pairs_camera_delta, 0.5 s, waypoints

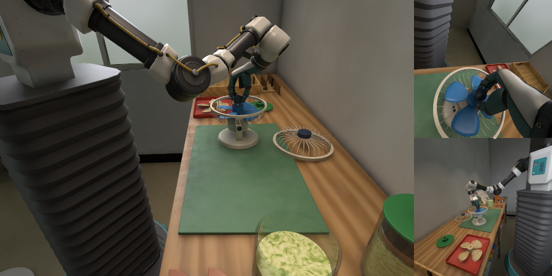R 117 -146 865, -4 90 44, -68 -35 64, 22, tips 14 28 125, 25 67 126, 6 65 125, -10 43 56, -22 42 50. Base. Camera 490, -5 -87 -49

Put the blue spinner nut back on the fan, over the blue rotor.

position x=+1 y=+6 z=+4 grip=-15 thumb thumb_x=+2 thumb_y=+11 thumb_z=-3 index index_x=-2 index_y=-6 index_z=-2 middle middle_x=+0 middle_y=-5 middle_z=-2 ring ring_x=+0 ring_y=+0 ring_z=+0 little little_x=+0 little_y=+0 little_z=+0 | base forward=+0 left=+0 turn_left=+0.0
